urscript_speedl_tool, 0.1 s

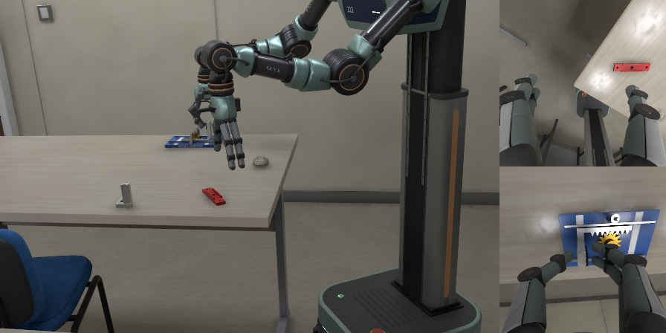R -180 542 2009, -5 100 -1, -98 -4 18, 27, tips 0 -23 146, 12 21 147, -12 21 147. L -83 441 1344, 0 100 0, -35 0 94, 126, tips 0 75 145, 12 -74 147, -12 -74 147. Base. Camera 1366, -2 33 94, 100 6 0

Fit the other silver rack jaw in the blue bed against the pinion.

speedl(in_tool([-0.001, 0.003, -0.018, 0.00, 0.00, 0.00]), a=5) # right
rq_move(200) # right
set_thumb([0.000, 0.000, 0.000]) # right
set_index([0.000, 0.000, 0.000]) # right
set_middle([0.000, 0.000, 0.000]) # right
speedl(in_tool([0.000, 0.000, 0.000, 0.00, 0.00, 0.00]), a=5) # left
rq_move(0) # left
set_thumb([0.000, 0.000, 0.000]) # left
set_index([0.000, 0.000, 0.000]) # left
set_middle([0.000, 0.000, 0.000]) # left
set_base([0.000, 0.000, 0.00])
